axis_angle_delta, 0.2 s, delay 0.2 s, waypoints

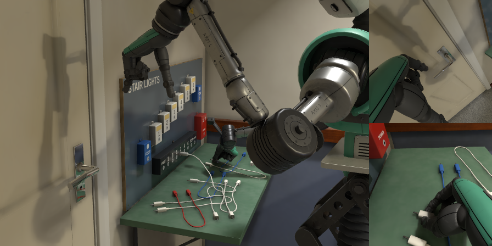R 603 -376 819, 58 -9 -81, -15 -99 0, 1, tips 16 35 124, 16 57 126, 7 44 67, -9 40 60, -21 40 54. L 373 455 1243, 0 0 -100, -100 0 0, 72, tips 15 12 123, 15 -106 124, 6 -44 74, -10 -40 66, -21 -39 60. Base. Camera -162 1220 1389, 49 -84 -23, -87 -50 1

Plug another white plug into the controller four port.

right position: -0.3 0.3 4.2; rotation: 0.35 -0.47 0.81 0.6; gripper: 0.0; thumb: 0.0 1.1 -0.3; index: 0.2 -1.3 -0.4; middle: 0.0 0.0 -0.3; ring: 0.0 0.1 -0.2; little: 0.0 0.0 -0.1
left position: -0.1 0.0 0.0; rotation: 0.96 0.29 0.00 0.5; gripper: 7.2; thumb: 0.0 0.0 0.0; index: 0.0 0.0 0.0; middle: 0.0 0.0 0.0; ring: 0.0 0.0 0.0; little: 0.1 0.1 0.1
base: 0.0 0.0 0.1
